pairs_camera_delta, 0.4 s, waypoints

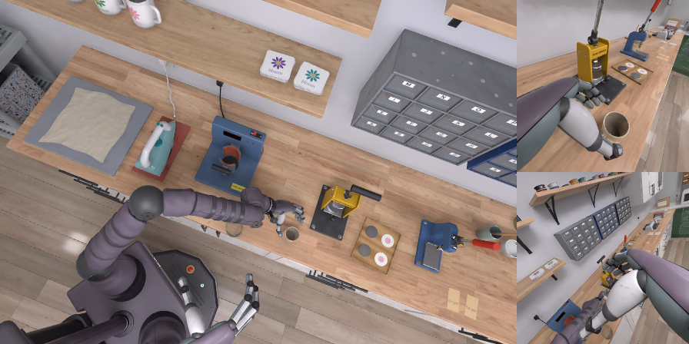R -86 222 601, -5 -59 81, 100 2 8, 114, tips 15 -24 137, 21 109 141, 4 109 141, -13 110 136, -28 111 118. L 131 224 1209, 26 78 57, -81 50 -31, 88, tips 15 9 140, 21 -94 141, 4 -94 141, -12 -94 136, -27 -97 121. Camera 1302, 9 -33 -94

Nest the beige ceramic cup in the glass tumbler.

R: position x=+0 y=+0 z=+0 rotation rx=+0.0 ry=+0.1 rz=+0.0 | L: position x=+6 y=+23 z=+18 thumb thumb_x=+0 thumb_y=+0 thumb_z=+0 index index_x=+0 index_y=+0 index_z=+0 middle middle_x=+0 middle_y=+0 middle_z=+0 ring ring_x=+0 ring_y=+0 ring_z=+0 little little_x=+0 little_y=+0 little_z=+0
